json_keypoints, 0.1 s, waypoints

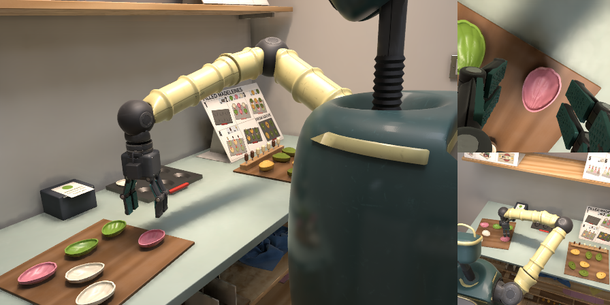R 611 19 96, 1 0 -100, -94 -33 -1, 70. Base. Camera -109 654 514, 56 -78 -29, -82 -57 -5
{"arm": {"points": [609.4, 19.5, 215.8, 653.8, 33.8, 96.3, 568.5, 4.1, 95.2]}, "base": [0.0, 0.0, 0.000]}

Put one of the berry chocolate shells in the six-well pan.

{"arm": {"points": [592.6, 31.9, 201.6, 636.8, 42.3, 81.8, 549.2, 20.5, 81.5]}, "base": [0.6, 0.0, 0.000]}
